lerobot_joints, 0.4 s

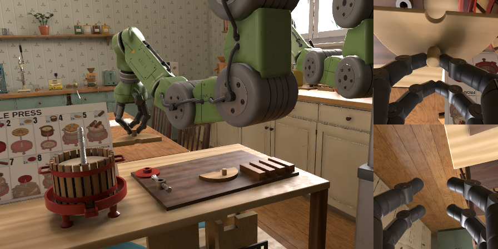R joints 30 -4 88 39 43 -123 -47, 548 -467 280, 36 -20 -91, 50 86 0, 26, tips 19 -21 146, 18 21 146, -18 21 147, -18 -21 146. L joints -3 -1 68 56 55 -135 -50, 592 154 214, 27 -8 -96, 26 97 -1, 9, tips 18 9 146, 18 -16 146, -18 -5 145, -18 5 145. Torso joints 695. Base. Camera -257 604 413, 77 -60 -21, -62 -78 -4
{"right_j1.pos": 30.1, "right_j2.pos": -4.0, "right_j3.pos": 88.5, "right_j4.pos": 38.9, "right_j5.pos": 42.6, "right_j6.pos": -122.5, "right_j7.pos": -47.4, "right_grip.pos": 20, "right_thumb_x.pos": 18.7, "right_thumb_y.pos": -20.9, "right_thumb_z.pos": 146.4, "right_index_x.pos": 18.4, "right_index_y.pos": 20.9, "right_index_z.pos": 146.4, "right_middle_x.pos": -18.4, "right_middle_y.pos": 20.9, "right_middle_z.pos": 146.6, "right_ring_x.pos": -18.4, "right_ring_y.pos": -21.0, "right_ring_z.pos": 146.5, "left_j1.pos": -2.8, "left_j2.pos": -1.1, "left_j3.pos": 68.1, "left_j4.pos": 55.9, "left_j5.pos": 54.9, "left_j6.pos": -135.5, "left_j7.pos": -49.8, "left_grip.pos": 7, "left_thumb_x.pos": 18.0, "left_thumb_y.pos": 9.1, "left_thumb_z.pos": 145.7, "left_index_x.pos": 18.4, "left_index_y.pos": -15.6, "left_index_z.pos": 145.9, "left_middle_x.pos": -18.4, "left_middle_y.pos": -4.5, "left_middle_z.pos": 145.2, "left_ring_x.pos": -18.4, "left_ring_y.pos": 4.8, "left_ring_z.pos": 144.9, "t1.pos": 694.9, "forward.pos": 0.0, "left.pos": 0.0, "turn_left.pos": 0.0}

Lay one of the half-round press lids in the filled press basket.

{"right_j1.pos": 30.1, "right_j2.pos": -4.1, "right_j3.pos": 88.6, "right_j4.pos": 39.0, "right_j5.pos": 42.7, "right_j6.pos": -122.6, "right_j7.pos": -47.4, "right_grip.pos": 21, "right_thumb_x.pos": 18.7, "right_thumb_y.pos": -20.7, "right_thumb_z.pos": 147.1, "right_index_x.pos": 18.4, "right_index_y.pos": 21.6, "right_index_z.pos": 147.1, "right_middle_x.pos": -18.4, "right_middle_y.pos": 20.7, "right_middle_z.pos": 146.6, "right_ring_x.pos": -18.4, "right_ring_y.pos": -21.1, "right_ring_z.pos": 146.4, "left_j1.pos": 7.4, "left_j2.pos": 14.4, "left_j3.pos": 58.9, "left_j4.pos": 47.2, "left_j5.pos": 55.5, "left_j6.pos": -132.0, "left_j7.pos": -62.5, "left_grip.pos": 0, "left_thumb_x.pos": 18.0, "left_thumb_y.pos": -16.8, "left_thumb_z.pos": 130.0, "left_index_x.pos": 18.4, "left_index_y.pos": 23.6, "left_index_z.pos": 121.5, "left_middle_x.pos": -18.4, "left_middle_y.pos": 31.2, "left_middle_z.pos": 119.1, "left_ring_x.pos": -18.4, "left_ring_y.pos": -30.1, "left_ring_z.pos": 119.9, "t1.pos": 694.9, "forward.pos": 0.0, "left.pos": -0.1, "turn_left.pos": 0.0}
